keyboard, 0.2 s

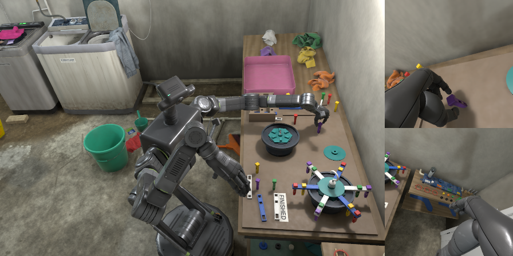R 29 852 676, 0 100 0, 86 0 -50, 96, tips 15 -12 123, 21 106 124, 4 106 125, -13 107 122, -28 104 102. L 585 1263 1375, 1 100 1, -91 2 -41, 17, tips 15 -24 125, 15 -69 126, 6 -43 72, -10 -41 63, -22 -40 57. Base. Camera 1352, -8 66 75, 99 12 0

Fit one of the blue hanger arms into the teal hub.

L> r1 middle 0 0 1 little 1 0 1
